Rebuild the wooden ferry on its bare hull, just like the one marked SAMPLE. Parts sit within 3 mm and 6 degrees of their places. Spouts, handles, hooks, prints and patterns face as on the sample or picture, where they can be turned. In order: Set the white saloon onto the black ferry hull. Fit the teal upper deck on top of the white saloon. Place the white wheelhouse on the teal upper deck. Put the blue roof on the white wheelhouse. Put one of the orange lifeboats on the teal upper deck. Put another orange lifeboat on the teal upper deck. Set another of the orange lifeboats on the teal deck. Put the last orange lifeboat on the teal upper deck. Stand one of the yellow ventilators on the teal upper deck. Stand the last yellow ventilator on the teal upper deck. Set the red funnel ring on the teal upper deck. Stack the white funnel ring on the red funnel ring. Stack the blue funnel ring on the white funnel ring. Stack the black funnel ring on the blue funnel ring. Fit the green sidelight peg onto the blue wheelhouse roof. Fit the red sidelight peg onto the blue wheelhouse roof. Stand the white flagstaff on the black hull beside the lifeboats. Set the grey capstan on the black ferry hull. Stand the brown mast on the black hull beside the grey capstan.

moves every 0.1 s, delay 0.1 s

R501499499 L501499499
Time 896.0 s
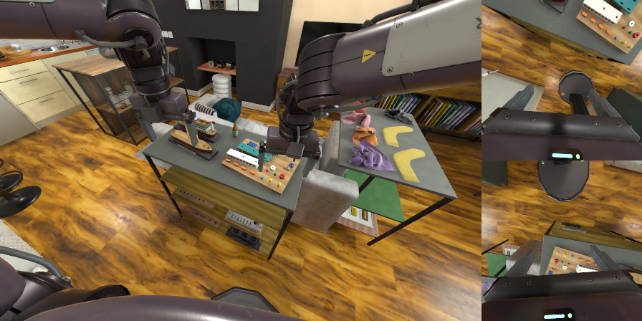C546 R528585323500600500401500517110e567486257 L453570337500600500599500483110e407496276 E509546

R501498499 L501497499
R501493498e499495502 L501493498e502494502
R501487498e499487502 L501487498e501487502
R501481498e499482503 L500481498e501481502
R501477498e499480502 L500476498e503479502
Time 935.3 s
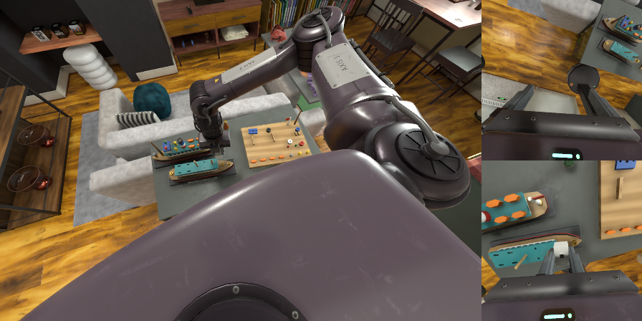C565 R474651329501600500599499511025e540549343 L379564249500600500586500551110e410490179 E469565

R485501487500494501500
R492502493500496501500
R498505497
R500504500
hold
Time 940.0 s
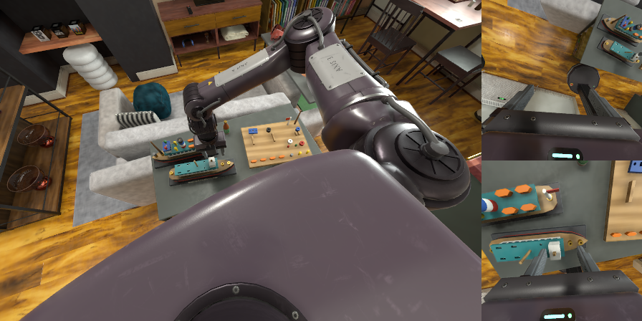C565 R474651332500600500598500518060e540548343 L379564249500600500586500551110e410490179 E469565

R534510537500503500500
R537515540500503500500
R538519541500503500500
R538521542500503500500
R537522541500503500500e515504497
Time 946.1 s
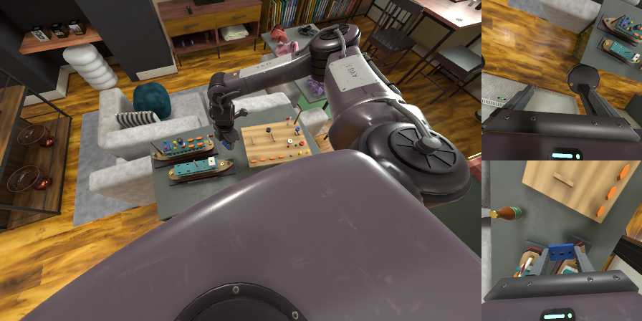C565 R481655340500600500556500417048e549556342 L379564249500600500586500551110e410490179 E469565

R470489464500527500500e469500500
R476493471500522500500e470496499
R482497477500517500500e476498498
R489501484499512500500
R494504491499507501500
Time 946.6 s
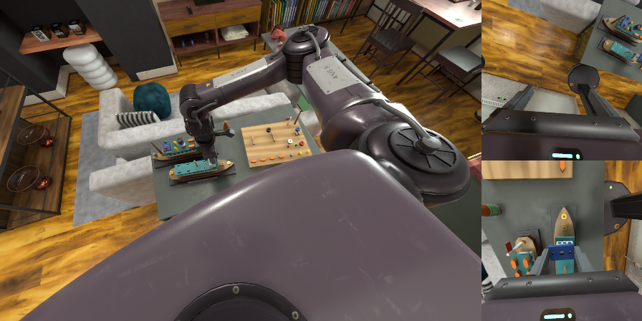C565 R469652326501600500521500402048e535557342 L379564249500600500586500551110e410490179 E469565

R498504496500503501500
R501503499
R502502500
hold
hold
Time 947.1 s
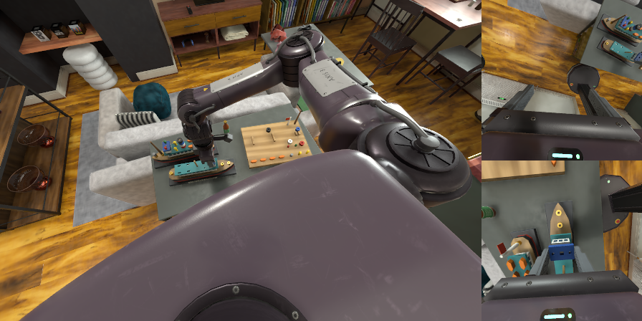C565 R467654325500600500518500402048e534558341 L379564249500600500586500551110e410490179 E469565

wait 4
R502499500
hold
hold
hold
R501501500
R501502500
R501503500
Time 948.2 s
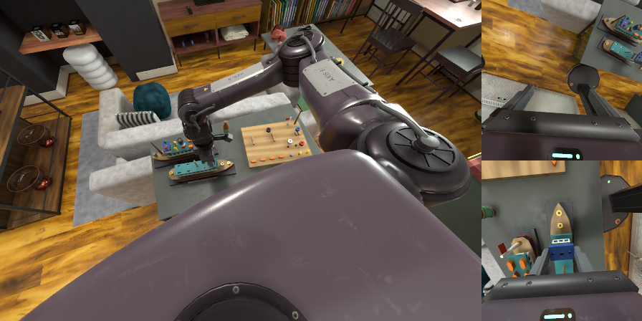C565 R468654325500600500519500402048e534558341 L379564249500600500586500551110e410490179 E469565

R502503499
R502504499
R501504499
R501504500
R501503500
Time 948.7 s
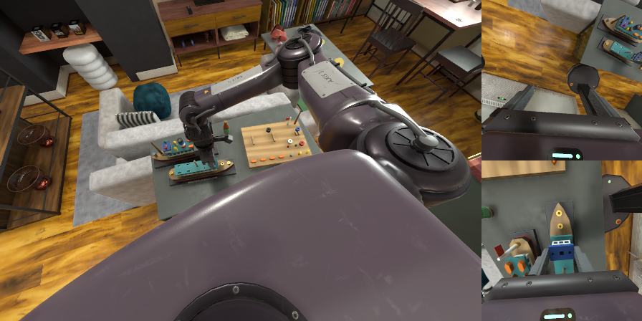C565 R468656325500600500519500402048e534559341 L379564249500600500586500551110e410490179 E469565

R501502500
hold
hold
R502501500500500500510
R502501500500500500506
hold
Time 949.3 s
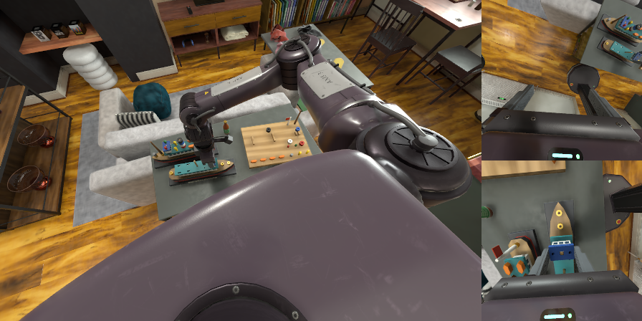C565 R468657325500600500519500402048e534560341 L379564249500600500586500551110e410490179 E469565

hold
hold
R501499499
hold
hold
hold
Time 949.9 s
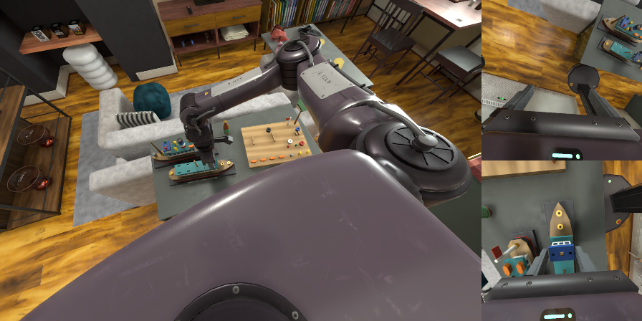C565 R468657325500600500519500402054e534560341 L379564249500600500586500551110e410490179 E469565

hold
R501494500
R502489500
R505487500
R510489501500501500497
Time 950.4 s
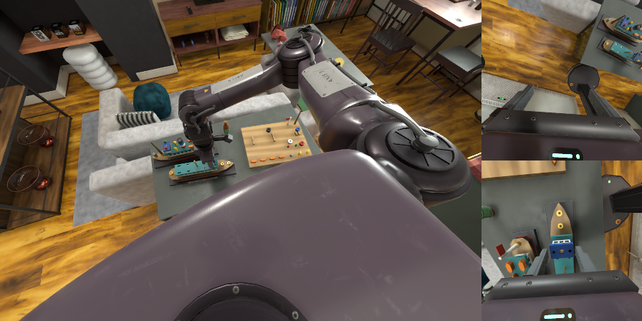C565 R468654325500600500519500402054e535558341 L379564249500600500586500551110e410490179 E469565

R519493503
R527499505
R536509507500500500497
R544519508e537503499
R551525509500500500497e542504496
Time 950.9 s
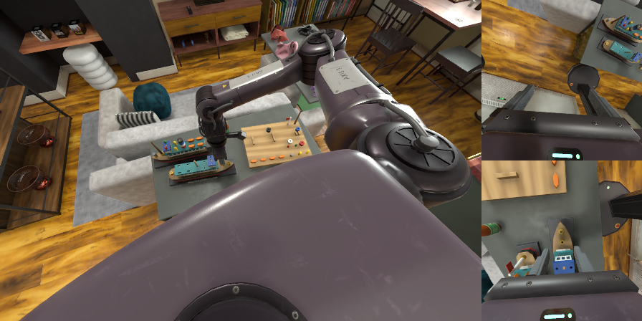C565 R482655328500600500518500402048e546558342 L379564249500600500586500551110e410490179 E469565

R553527510e545505493
R551527510500501500497e542504491
R547527509e536503490
R538524507500500500497
R530519505500500500500
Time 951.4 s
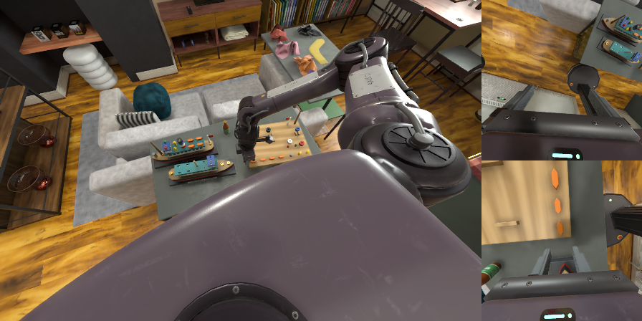C565 R508670333500600500517500401039e568560338 L378564249500600500586500551110e409490179 E469565

R520513503500500500497
R512509502
R506504501500501500497
hold
R500499499500500500497
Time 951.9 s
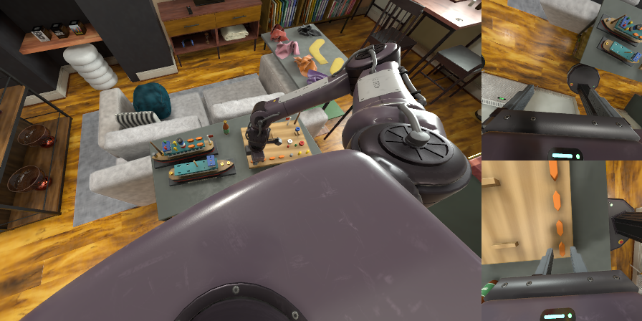C565 R516676334500600499516499401033e575561335 L378564249500600500586500551110e409490179 E469565

hold
R500500499501500500497
hold
R500501499500500500497
R499503499500499500500
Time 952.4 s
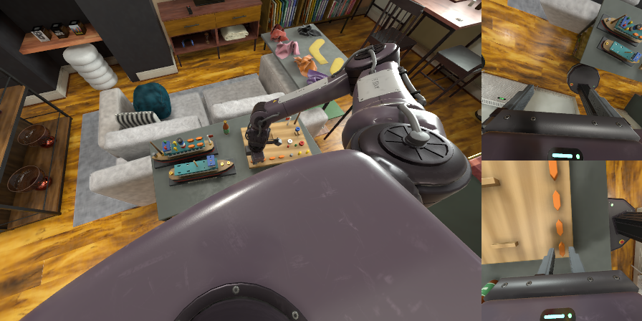C565 R516676334500600500516500401024e575561335 L378564249500600500586500551110e409490179 E469565

R499506499
R501508499
R501507499
R500506499
hold
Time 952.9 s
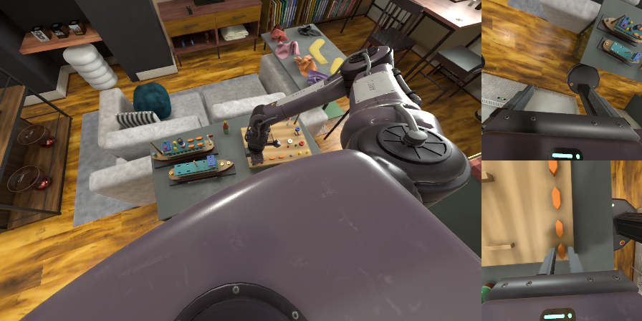C565 R515680334501600500517500401024e573563335 L378564249500600500586500551110e409490179 E469565

R501501499
R501500500500500501476
hold
hold
R500499499
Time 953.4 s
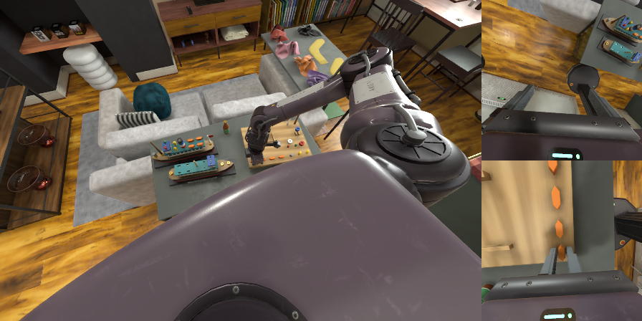C565 R515680334500600500517500401013e574563335 L378564249500600500586500551110e409490179 E469565

hold
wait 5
R500499499
R499499499
hold
hold
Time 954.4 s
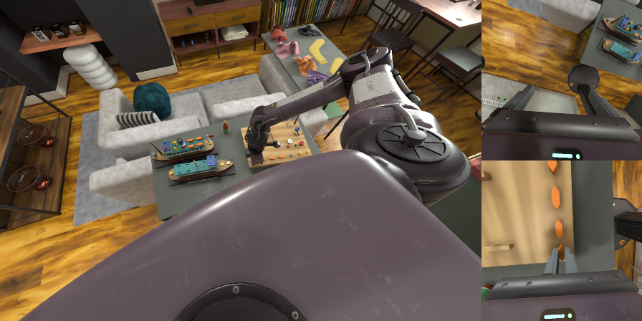C565 R515680334500600500517500401011e573563335 L378564249500600500586500551110e409490179 E469565

R499493499
R499486498
R496480496
R494476493
R487471488e493489505
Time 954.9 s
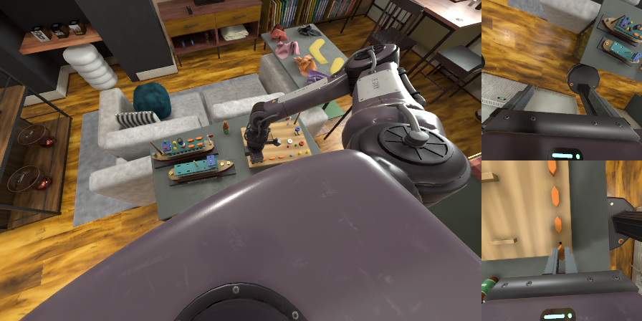C565 R513672333499600500517500401011e575561335 L378564249500600500586500551110e409490179 E469565

R479470483
R469470478
R461470475
R455471475
R452474475e446493511
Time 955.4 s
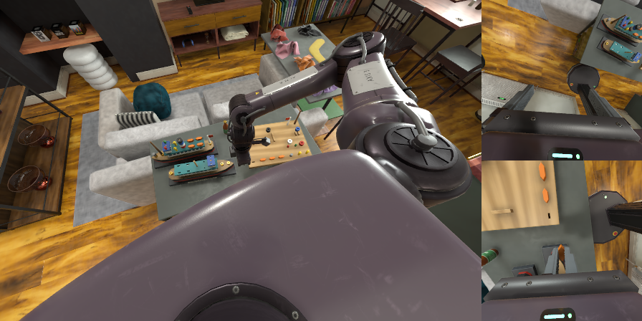C565 R497657323500600500517500401011e565558339 L378564249500600500586500551110e409490179 E469565

R449479478e439486508
R449484482e439487502
R448490485500499500500e441491496
R447495488e443492491
R447501492e445497486
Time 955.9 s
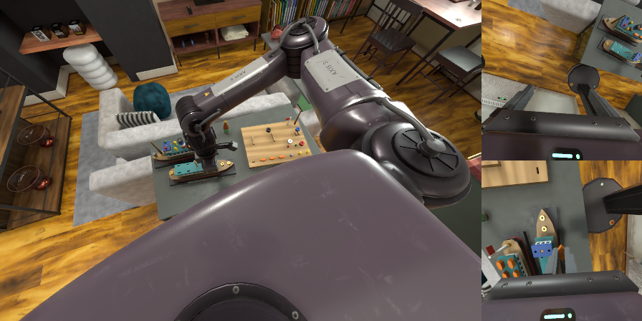C565 R469649313500600500518500402011e534553342 L379564249500600500586500551110e410490179 E469565

R446506496e451504483
R449510500e454507480
R453511502
R461512503
R471512504
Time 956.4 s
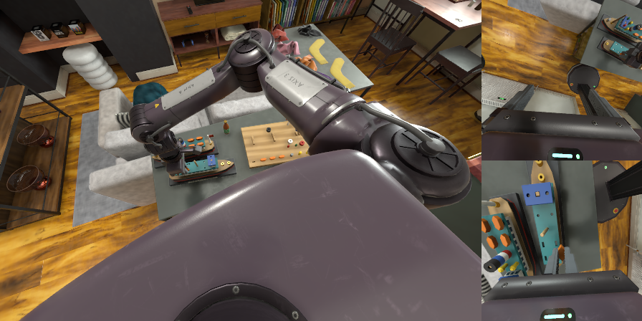C565 R439654313501600500518500402011e504555330 L379563249500600500586500551110e411490179 E469565

R481512504
R490512502
R496509501
R500505500
hold
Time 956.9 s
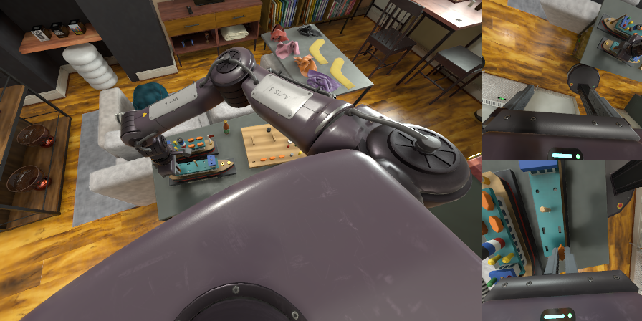C565 R432659314500600500518500402011e499558326 L379563249500600500586500551110e410490179 E469565

hold
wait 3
R502499500
R503499500
hold
hold
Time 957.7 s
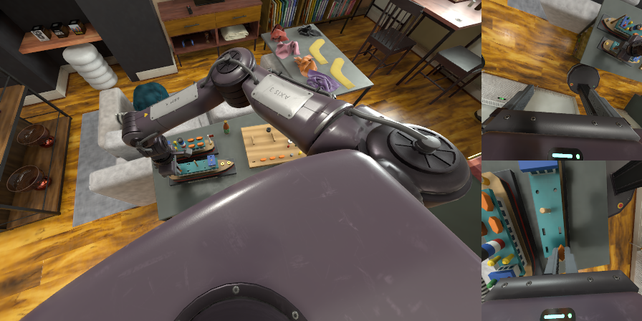C565 R433659314500600500518500402011e499558326 L379563249500600500586500551110e410490179 E469565

hold
R501501500
R501502499
R501503499
R501503500
R502504500
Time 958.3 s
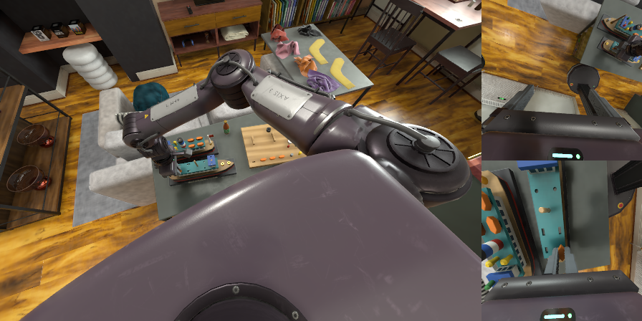C565 R433661314500600500518500402011e499559325 L379563249500600500586500551110e410490179 E469565

R502505500
R501505500
R501505499
R502503499
R502504499
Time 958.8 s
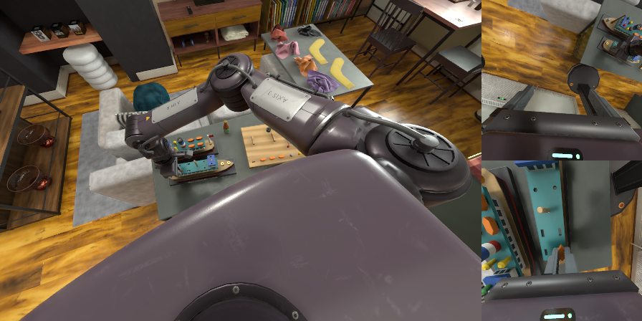C565 R432663314500600500518500402011e498560325 L379563249500600500586500551110e410490179 E469565

R502504499499500500500
hold
hold
R502502499
R502500499500500500510
R502499499500500500507
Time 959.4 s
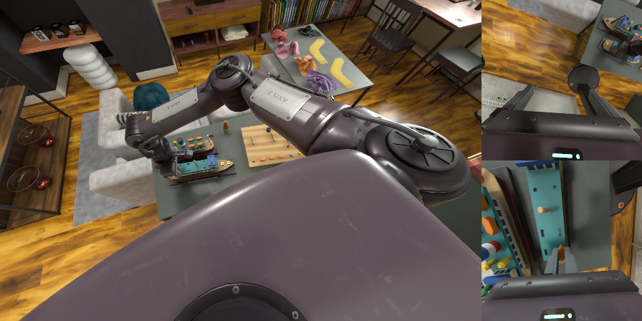C565 R432663314500600500518500402011e498560325 L379564249500600500586500551110e410490179 E469565

hold
hold
hold
hold
hold
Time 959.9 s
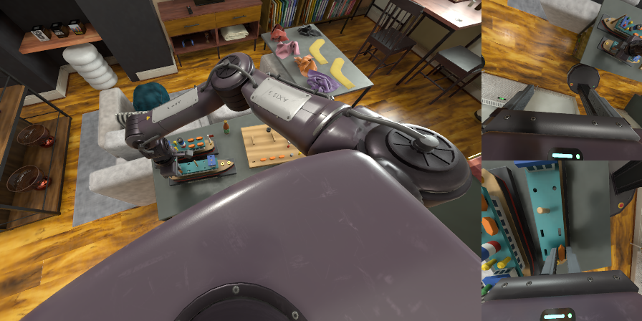C565 R433662314500600500518500402018e498560325 L379563249500600500586500551110e410490179 E469565

hold
R501493500
R502485500500500500506
R506479501
R512475502
R520474504
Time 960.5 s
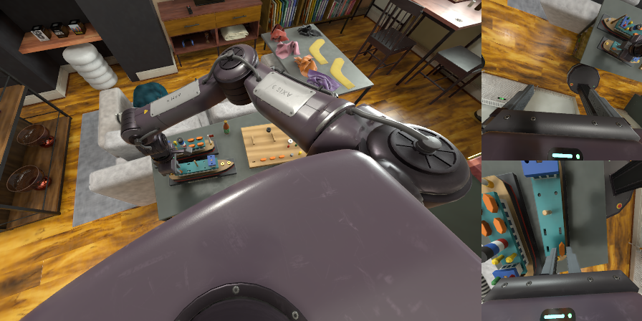C565 R434656314500600500518500402018e500557327 L379563249500600500586500551110e411490179 E469565

R530475506e525482518
R541479509
R550485512
R557496513
R560506514
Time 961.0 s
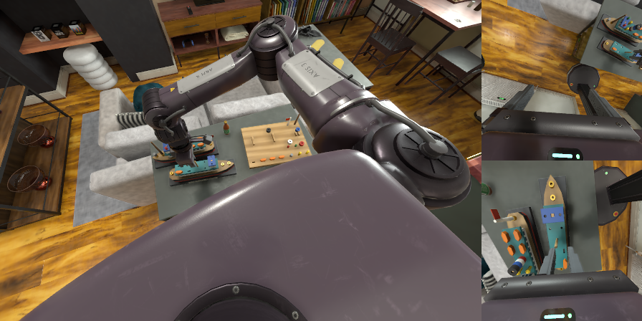C565 R454646319500600500518500402024e518550338 L379564249500600500586500551110e410490179 E469565

R562515514e553503511
R563521514e555502507
R562523515e554503502
R562525515
R562526514
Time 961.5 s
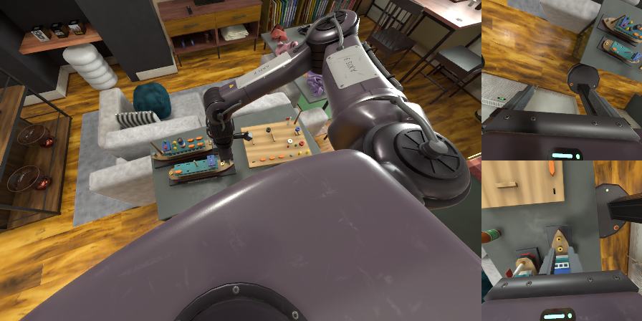C565 R488655327500600500518500402024e548551343 L378564249500600500586500551110e410490179 E469565

R561526514500501500500
R558526513
R552525512
R543523510
R533519507
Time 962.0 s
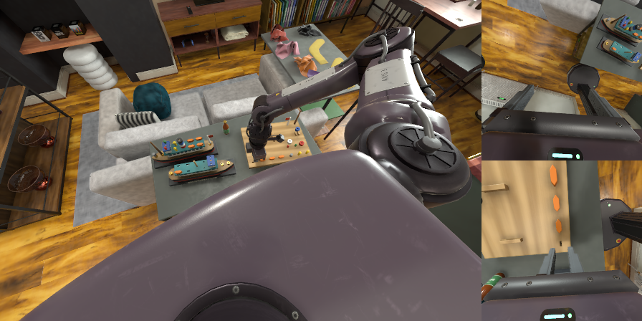C565 R520671335500600499517500401024e579555334 L378564249500600500586500551110e409490179 E469565

R522513505
R513508503
R506504501
hold
hold
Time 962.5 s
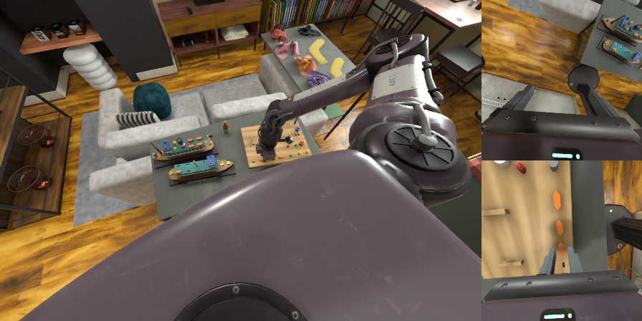C565 R527676336500600500517500401024e583556332 L378564249500600500586500551110e409490179 E469565

hold
hold
R499499499
R498500498
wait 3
R501502500
R502505500500500499500
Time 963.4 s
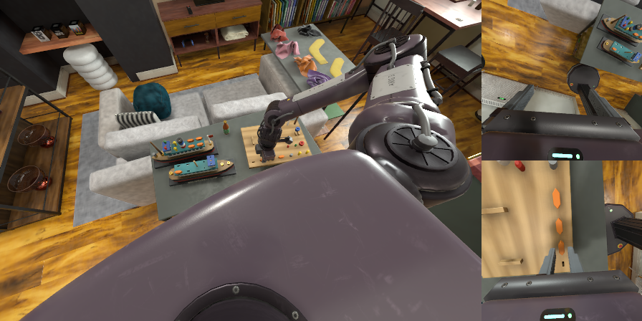C565 R526676336500600500517500401024e582556332 L378564249500600500586500551110e409490179 E469565

R502507499
R501508499
R500507500
R500504500
hold
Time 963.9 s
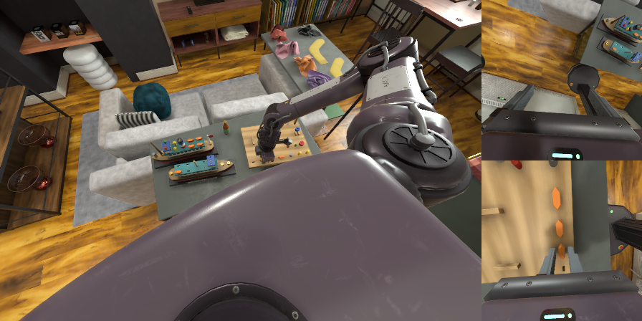C565 R527680336501600500517499401024e580558333 L378564249500600500586500551110e409490179 E469565

R501500499
R501500499500500500476
hold
R500499499
hold
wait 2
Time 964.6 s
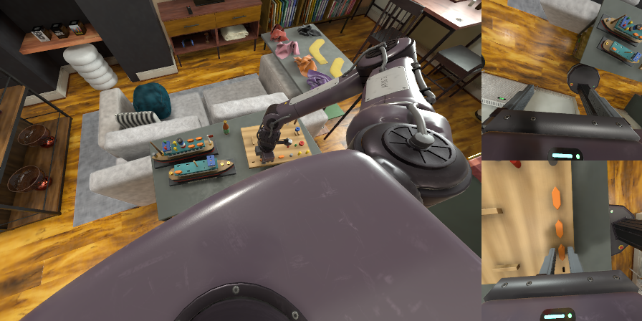C565 R527680336501600499517499401017e580558333 L378564249500600500586500551110e409490179 E469565

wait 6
R501500499
hold
hold
R501495499
R501490500
R497484501
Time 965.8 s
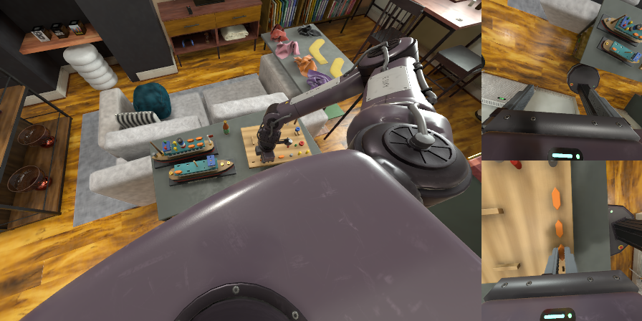C565 R527679336501600500517499401011e580558333 L378564249500600500586500551110e409490179 E469565

R491479501
R482476503
R473475504
R464474505
R456474505
